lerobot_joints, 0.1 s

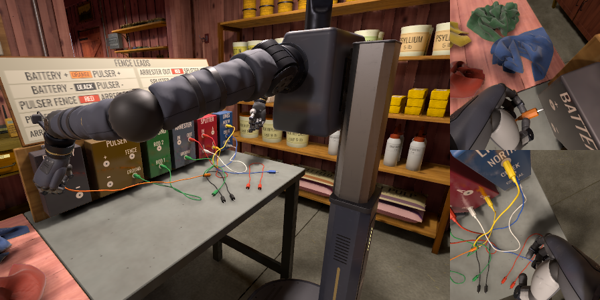R joints 80 70 -94 117 -79 63 -72, 407 -189 194, -27 83 -48, 29 -41 -87, 16, tips 17 25 106, 17 69 108, 7 43 74, -10 41 66, -22 39 59. L joints 42 73 -49 76 -110 61 -75, 554 571 141, 42 -46 -79, -1 -87 50, 1, tips 18 -34 106, 19 -56 108, 7 -45 63, -10 -43 56, -22 -42 51. Torso joints 782. Base. Camera -259 781 471, 61 -72 -31, -77 -64 -2
{"right_j1.pos": 79.6, "right_j2.pos": 70.0, "right_j3.pos": -94.1, "right_j4.pos": 117.4, "right_j5.pos": -79.5, "right_j6.pos": 63.4, "right_j7.pos": -71.9, "right_grip.pos": 17, "right_thumb_x.pos": 16.6, "right_thumb_y.pos": 24.7, "right_thumb_z.pos": 106.3, "right_index_x.pos": 17.0, "right_index_y.pos": 69.3, "right_index_z.pos": 107.5, "right_middle_x.pos": 6.5, "right_middle_y.pos": 43.0, "right_middle_z.pos": 74.4, "right_ring_x.pos": -9.6, "right_ring_y.pos": 40.6, "right_ring_z.pos": 66.4, "right_little_x.pos": -21.5, "right_little_y.pos": 39.4, "right_little_z.pos": 59.1, "left_j1.pos": 41.7, "left_j2.pos": 73.4, "left_j3.pos": -48.7, "left_j4.pos": 75.7, "left_j5.pos": -110.3, "left_j6.pos": 61.4, "left_j7.pos": -75.4, "left_grip.pos": 1, "left_thumb_x.pos": 17.7, "left_thumb_y.pos": -34.2, "left_thumb_z.pos": 106.2, "left_index_x.pos": 18.8, "left_index_y.pos": -56.2, "left_index_z.pos": 107.8, "left_middle_x.pos": 6.7, "left_middle_y.pos": -45.0, "left_middle_z.pos": 63.1, "left_ring_x.pos": -10.2, "left_ring_y.pos": -42.7, "left_ring_z.pos": 55.7, "left_little_x.pos": -21.6, "left_little_y.pos": -41.6, "left_little_z.pos": 51.1, "t1.pos": 782.4, "forward.pos": 0.0, "left.pos": 0.0, "turn_left.pos": 0.0}

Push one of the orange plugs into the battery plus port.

{"right_j1.pos": 79.6, "right_j2.pos": 70.0, "right_j3.pos": -94.1, "right_j4.pos": 117.4, "right_j5.pos": -79.5, "right_j6.pos": 63.4, "right_j7.pos": -71.9, "right_grip.pos": 18, "right_thumb_x.pos": 16.7, "right_thumb_y.pos": 24.7, "right_thumb_z.pos": 106.2, "right_index_x.pos": 17.3, "right_index_y.pos": 69.8, "right_index_z.pos": 107.5, "right_middle_x.pos": 6.5, "right_middle_y.pos": 43.3, "right_middle_z.pos": 74.0, "right_ring_x.pos": -9.6, "right_ring_y.pos": 40.5, "right_ring_z.pos": 65.8, "right_little_x.pos": -21.1, "right_little_y.pos": 39.3, "right_little_z.pos": 58.9, "left_j1.pos": 42.2, "left_j2.pos": 73.0, "left_j3.pos": -48.7, "left_j4.pos": 75.2, "left_j5.pos": -110.6, "left_j6.pos": 62.3, "left_j7.pos": -75.6, "left_grip.pos": 0, "left_thumb_x.pos": 19.9, "left_thumb_y.pos": -54.4, "left_thumb_z.pos": 94.0, "left_index_x.pos": 22.7, "left_index_y.pos": -36.4, "left_index_z.pos": 94.4, "left_middle_x.pos": 6.7, "left_middle_y.pos": -44.9, "left_middle_z.pos": 63.2, "left_ring_x.pos": -10.6, "left_ring_y.pos": -42.2, "left_ring_z.pos": 55.9, "left_little_x.pos": -21.1, "left_little_y.pos": -41.6, "left_little_z.pos": 51.4, "t1.pos": 782.3, "forward.pos": 0.0, "left.pos": 0.0, "turn_left.pos": 0.0}
